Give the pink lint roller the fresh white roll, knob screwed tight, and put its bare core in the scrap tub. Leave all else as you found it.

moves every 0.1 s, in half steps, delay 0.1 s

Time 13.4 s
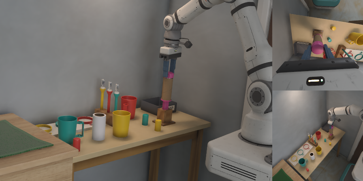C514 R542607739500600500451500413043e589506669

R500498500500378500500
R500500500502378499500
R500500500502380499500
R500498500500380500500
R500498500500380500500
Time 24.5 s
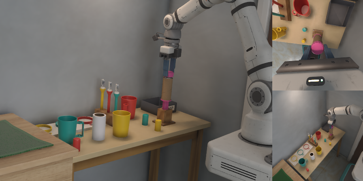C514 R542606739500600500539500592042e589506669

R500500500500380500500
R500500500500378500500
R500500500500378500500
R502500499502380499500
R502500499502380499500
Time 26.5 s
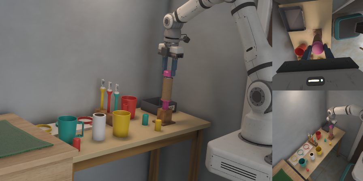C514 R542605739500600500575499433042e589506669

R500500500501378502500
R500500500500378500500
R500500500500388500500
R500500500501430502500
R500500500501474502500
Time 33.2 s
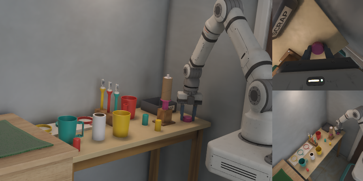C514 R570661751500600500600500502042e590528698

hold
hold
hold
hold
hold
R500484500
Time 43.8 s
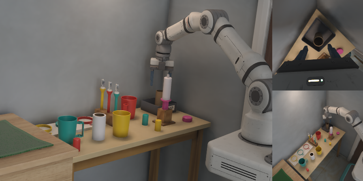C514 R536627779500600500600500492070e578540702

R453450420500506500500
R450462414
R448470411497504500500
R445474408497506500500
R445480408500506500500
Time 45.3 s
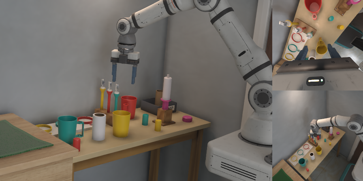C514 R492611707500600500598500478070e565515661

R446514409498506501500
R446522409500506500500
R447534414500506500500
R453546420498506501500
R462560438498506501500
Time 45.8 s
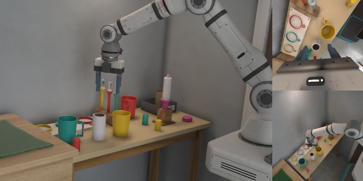C514 R477617683500600500596500472070e556518652

R474568456500506500500
R485558476
R495540491
R499520498
hold
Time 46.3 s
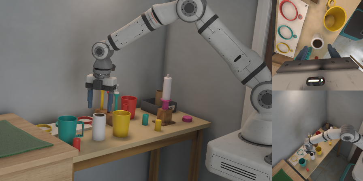C514 R472631674500600500595500469070e548524649

hold
hold
hold
R500514503
R501532504
R501548504
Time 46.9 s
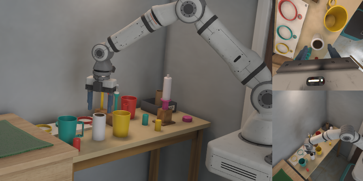C514 R472635675500600500595500469070e547526650

R500552503
R500548500
R500536500
R500520500
hold
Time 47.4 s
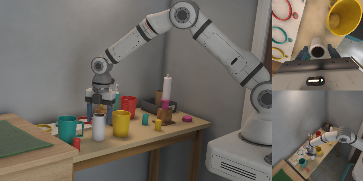C514 R472646675500600500595500469070e543531651

hold
R502498499498502501479
hold
R501498502500500500500
hold
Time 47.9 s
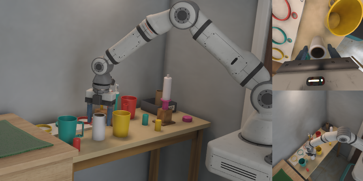C514 R472646675500600500595500468061e543531651

R500500500
hold
hold
hold
R500486500
R500466500500498500500
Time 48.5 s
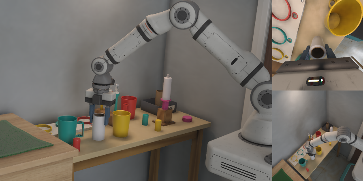C514 R472646675500600500595500469050e543531651

R500440500
R503420500500496500500
R509404508500494500500
R520400518500494500500
R535406531500494500500
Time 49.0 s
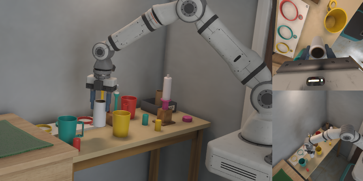C514 R473629676500600500596500472050e549523649

R548416543500494500500
R560428554500494500500
R567440559500494500500
R570448564500494500500
R572454565502494499500
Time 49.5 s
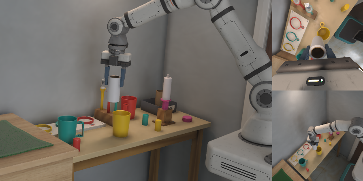C514 R488606690499600500597501477050e567510652

R574460568500494497500
R574462568500494500500
R575464570500494500500
R577464569502494499500
R575466570502494499500
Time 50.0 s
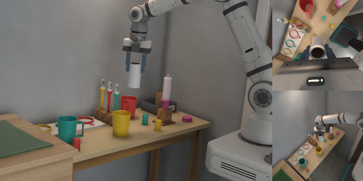C514 R508595708499600500599501483050e580504656

R574466568502494499500
R570468564500494500500
R561470556500494500500
R545478543
R530486527502498499500
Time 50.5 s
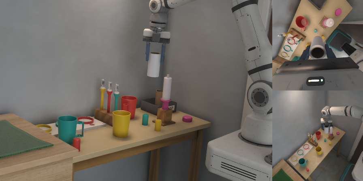C514 R526588724499600500599501488050e588502659

R515494511
hold
R500500500
hold
hold
R509498508
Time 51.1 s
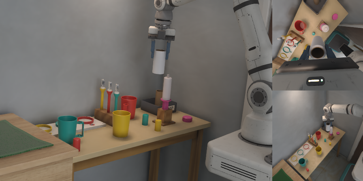C514 R530586727500600500599500489050e589502659

R521498519
R536500535
R547502544
R545506543
R538512534
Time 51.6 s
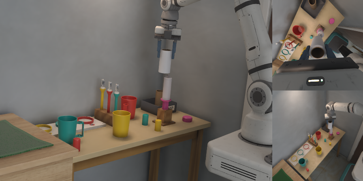C514 R538586735500600500599500489050e591502662

R522522521
R509528508
R501528502
R502522499
R500522500
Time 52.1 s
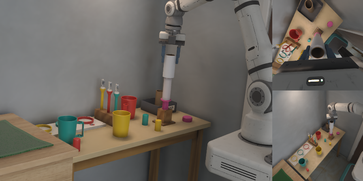C514 R542593739500600500599500489050e592504665

R500526500
R500542500
R500558500
R500568500
R500570500
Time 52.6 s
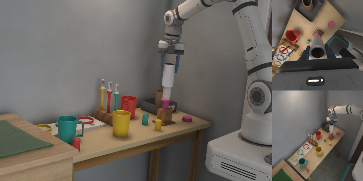C514 R542604739500600500599500489050e590505668

R500558500
R500544500
R502530499
R502520499
R500508500
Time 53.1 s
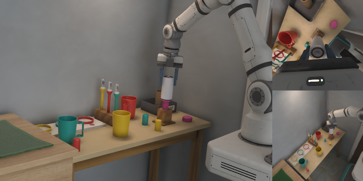C514 R542617739500600500599500489050e587509673

R500502500
hold
hold
R500500500500500500516
hold
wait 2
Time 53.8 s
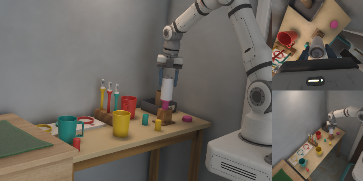C514 R542618739500600500599500489059e586509673

hold
hold
hold
hold
hold
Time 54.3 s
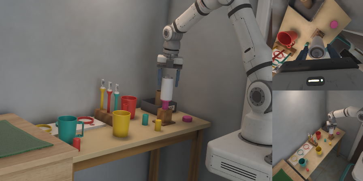C514 R542618739500600500599500489066e586509673

hold
R500486500500500500496
R500470500
R500446500500498500500
R503432500
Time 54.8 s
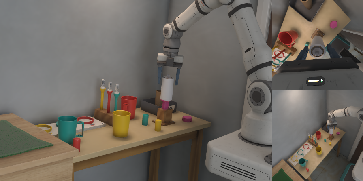C514 R542613739500600500599500489066e588508671

R514432504500496500500
R529444513
R554466525499498498500
R576490536499496498500
R583518538500494500500
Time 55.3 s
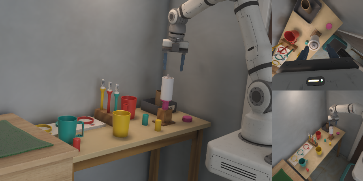C514 R551600743500600500600500492062e595504669

R575542534
R557568526500496500500
R542586520500494500500
R530596514502494499500
R520598509502496499500
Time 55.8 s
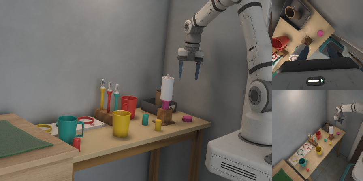C514 R566613750499600499600501497062e598507675

R514600504500496500500
R508600504500496500500
R505592503502496499500
R504580502
R502560499500498500500
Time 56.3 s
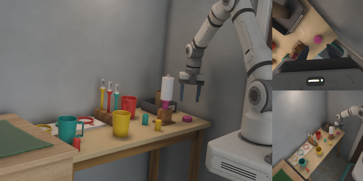C514 R570640751500600500600500501062e594517688

R500538500
R500518500
hold
hold
hold
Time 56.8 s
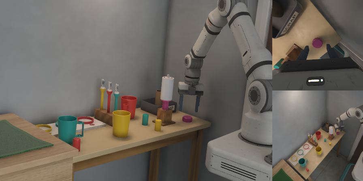C514 R570649751500600500600500502062e592521693

hold
R500512500
R500526497
R500538497
R500542497
R500538500
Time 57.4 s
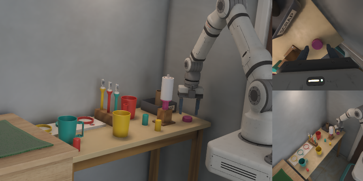C514 R570655751500600500600500502062e591525696

R500530500
R500514500
hold
hold
R500500500500500500460
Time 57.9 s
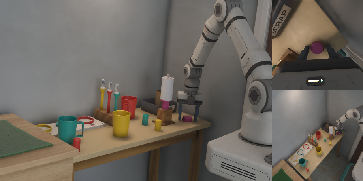C514 R570660751500600500600500502062e590528698

R500500500500500500460
R500500500500500500460
hold
R500500500500500500460
R500500500500500500460
R500500500500500500490
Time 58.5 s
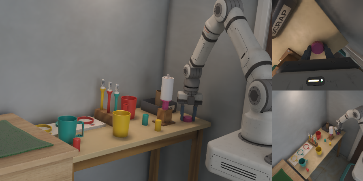C514 R570661751500600500600500502043e590528698

R500500500500500500490
R500500500500500500490
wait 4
R500484500500498500500
R500464500500494500500
R500438497500492500500
R499416498500490500500
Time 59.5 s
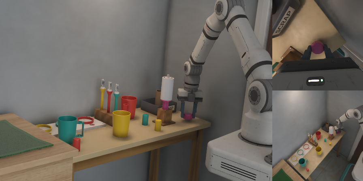C514 R570653751500600500600500505042e592523694

R495398497500488500500
R492392496500488500500
R488390495500486500500
R482390491500484500500
R474392487500484500500
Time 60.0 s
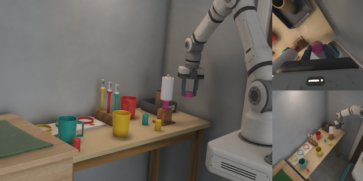C514 R568628750500600500599500516042e595513683

R465398482500484500500
R447410476498484501500
R432424471497484500500
R422450465499486498500
R422474465500488500500
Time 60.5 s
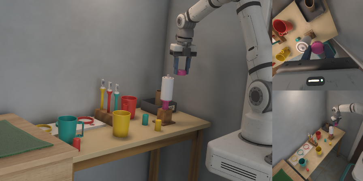C514 R552602743501600500595499532042e594505669

R437490474498490501500
R459496482498494501500
R480498491
hold
hold
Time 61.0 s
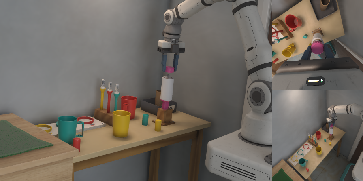C514 R542601739500600500593500536042e590505668

hold
hold
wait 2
R500508500
R500516500
R500516500
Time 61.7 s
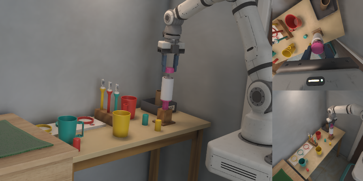C514 R542602739500600499593500536042e590505668

R500510500
R500508500
R500508500
R500506500
hold
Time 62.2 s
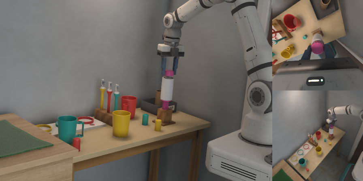C514 R542605739500600500593500536042e589506669

hold
R500500500500550500500
R500500500500600500500
R500500500500618500500
R500500500500620500500
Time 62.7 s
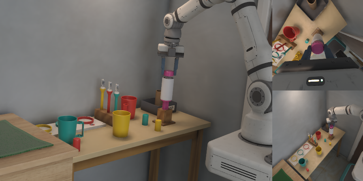C514 R542605739500600500598500479042e589506669

R500500500500620500500
R500500500500620500500
R500500500500620500500
R500500500500620500500
R502500499500620500500
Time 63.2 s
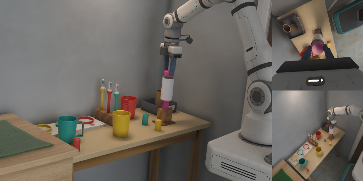C514 R542605739500600500535500406042e589506669

R502500499500620500500
R501500502500622500500
R501500502498622501500
R500500500498620501500
R500500500500620500500
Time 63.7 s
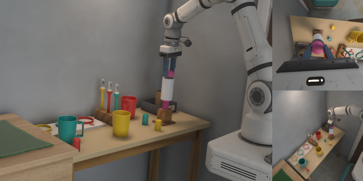C514 R542606739500600500423500437042e589506669

R500500500500620500500
R500500500500620500500
R502500499501622502500
R502500499501622502500
R500500500498620501500
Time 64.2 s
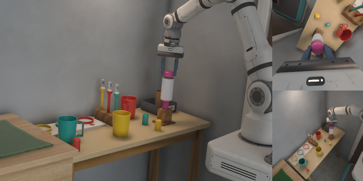C514 R542606739500600500405500532042e589506669

R500500500498620501500
R500500500500620500500
R500500500501620502500
R500500500501620502500
R500500500501622502500
